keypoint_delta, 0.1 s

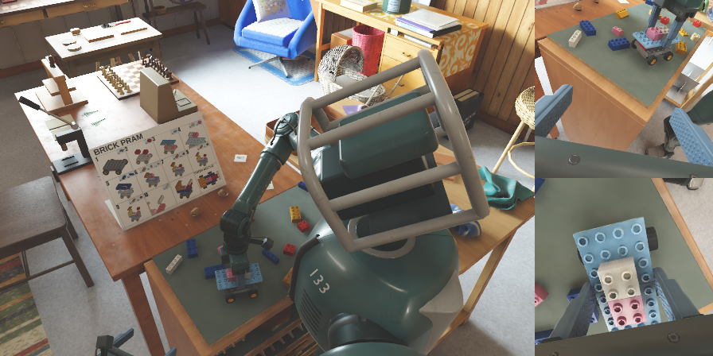R -89 962 730, 0 100 0, 23 0 -97, 63. L -280 906 493, 36 45 82, 91 0 -41, 110. Base. Camera 1055, -1 64 77, 100 1 0

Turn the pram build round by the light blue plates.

R482499482522500492479500508 L500500500 B500500500
